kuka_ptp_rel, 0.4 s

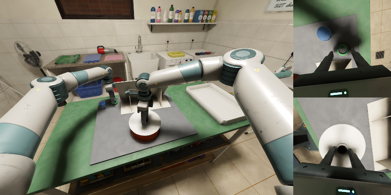R joints 105 8 -108 100 -78 72 5, 541 52 117, 0 0 -100, 99 -13 0, 55. L joints 90 32 -100 53 -84 81 -51, 781 351 60, 0 0 -100, 95 32 0, 75. Torso joints 701. Base. Camera 143 9 599, 79 7 -61, 9 -100 0

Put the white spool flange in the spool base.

R: PTP_REL {A1 -1.53, A2 -0.27, A3 -0.97, A4 -0.09, A5 -1.68, A6 -1.06, A7 0.50}
R: GRIP(45.0)
L: PTP_REL {A1 0.01, A2 0.03, A3 0.00, A4 0.06, A5 -0.01, A6 -0.01, A7 0.04}
